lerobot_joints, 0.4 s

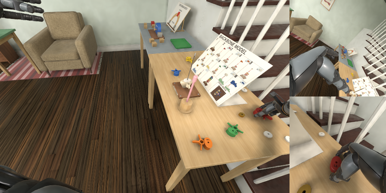R joints 34 48 -5 50 -134 53 -150, 710 -470 780, 17 29 -94, 77 -63 -5, 39, tips 17 8 124, 27 84 125, 6 44 75, -13 40 67. L joints 2 58 61 132 84 -84 94, 432 418 1259, 62 -73 -28, -74 -67 10, 96, tips 17 13 122, 29 -106 123, 6 -107 125, -18 -107 121. Torso joints 570. Base. Head 16 45. Camera 128 22 1327, 68 19 -71, 28 -96 0
{"right_j1.pos": 34.0, "right_j2.pos": 47.6, "right_j3.pos": -5.0, "right_j4.pos": 49.8, "right_j5.pos": -134.2, "right_j6.pos": 52.7, "right_j7.pos": -150.2, "right_grip.pos": 41, "right_thumb_x.pos": 17.0, "right_thumb_y.pos": 8.4, "right_thumb_z.pos": 123.5, "right_index_x.pos": 26.9, "right_index_y.pos": 84.2, "right_index_z.pos": 125.2, "right_middle_x.pos": 5.6, "right_middle_y.pos": 43.9, "right_middle_z.pos": 75.4, "right_ring_x.pos": -13.1, "right_ring_y.pos": 40.1, "right_ring_z.pos": 66.7, "left_j1.pos": 1.6, "left_j2.pos": 58.5, "left_j3.pos": 60.8, "left_j4.pos": 131.6, "left_j5.pos": 83.8, "left_j6.pos": -83.9, "left_j7.pos": 93.9, "left_grip.pos": 100, "left_thumb_x.pos": 16.8, "left_thumb_y.pos": 12.6, "left_thumb_z.pos": 122.0, "left_index_x.pos": 29.1, "left_index_y.pos": -106.0, "left_index_z.pos": 123.5, "left_middle_x.pos": 5.6, "left_middle_y.pos": -106.9, "left_middle_z.pos": 124.6, "left_ring_x.pos": -18.0, "left_ring_y.pos": -107.0, "left_ring_z.pos": 121.0, "t1.pos": 569.6, "forward.pos": 0.0, "left.pos": 0.0, "turn_left.pos": 0.0, "pan.pos": 16.0, "tilt.pos": 45.2}

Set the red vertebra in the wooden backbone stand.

{"right_j1.pos": 34.0, "right_j2.pos": 47.6, "right_j3.pos": -5.0, "right_j4.pos": 49.9, "right_j5.pos": -134.2, "right_j6.pos": 52.8, "right_j7.pos": -150.2, "right_grip.pos": 33, "right_thumb_x.pos": 17.0, "right_thumb_y.pos": 12.6, "right_thumb_z.pos": 123.5, "right_index_x.pos": 26.8, "right_index_y.pos": 77.1, "right_index_z.pos": 125.2, "right_middle_x.pos": 5.6, "right_middle_y.pos": 43.9, "right_middle_z.pos": 75.5, "right_ring_x.pos": -13.1, "right_ring_y.pos": 40.1, "right_ring_z.pos": 66.1, "left_j1.pos": 1.6, "left_j2.pos": 58.5, "left_j3.pos": 60.8, "left_j4.pos": 131.6, "left_j5.pos": 83.8, "left_j6.pos": -83.9, "left_j7.pos": 93.9, "left_grip.pos": 100, "left_thumb_x.pos": 16.8, "left_thumb_y.pos": 12.6, "left_thumb_z.pos": 122.0, "left_index_x.pos": 29.1, "left_index_y.pos": -105.9, "left_index_z.pos": 123.5, "left_middle_x.pos": 5.6, "left_middle_y.pos": -106.9, "left_middle_z.pos": 124.6, "left_ring_x.pos": -18.0, "left_ring_y.pos": -107.0, "left_ring_z.pos": 121.0, "t1.pos": 569.6, "forward.pos": 0.0, "left.pos": 0.0, "turn_left.pos": 0.0, "pan.pos": 16.0, "tilt.pos": 45.2}
